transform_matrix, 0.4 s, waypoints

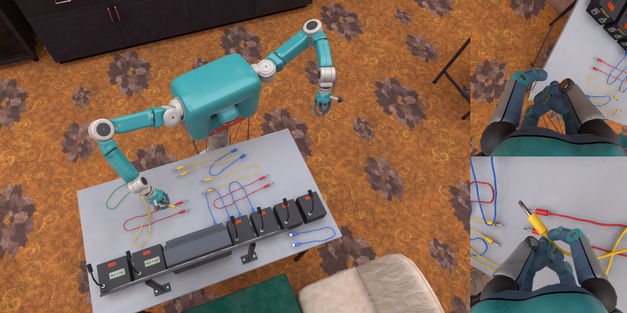R 329 -477 101, 38 34 -86, -65 -57 -51, 0, tips 0 17 96, 7 0 121, 0 -15 72, -8 0 121. L 361 415 293, 38 -17 -91, 82 -38 42, 0, tips 0 -16 97, 12 0 123, 0 16 72, -12 0 123. Base. Camera 960 -478 1659, -39 25 -88, 51 86 1
right matrix: 0.660 -0.649 0.378 0.329 -0.752 -0.567 0.337 -0.477 -0.004 -0.507 -0.862 0.101; gripper: 0.000; thumb: 0.000 0.017 0.096; index: 0.007 0.000 0.121; middle: 0.000 -0.015 0.072; ring: -0.008 0.000 0.121
left matrix: 0.418 0.825 0.381 0.361 0.908 -0.381 -0.171 0.415 0.004 0.417 -0.909 0.293; gripper: 0.000; thumb: 0.000 -0.016 0.097; index: 0.012 0.000 0.123; middle: 0.000 0.016 0.072; ring: -0.012 0.000 0.123
base: 0.000 0.000 0.000

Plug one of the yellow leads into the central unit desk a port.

right matrix: 0.426 -0.779 0.459 0.340 -0.905 -0.362 0.224 -0.465 -0.008 -0.511 -0.860 0.096; thumb: 0.000 0.023 0.085; index: -0.001 0.000 0.116; middle: 0.000 -0.017 0.078; ring: 0.001 0.000 0.116
left thumb: 0.000 -0.024 0.084; middle: 0.000 0.017 0.078
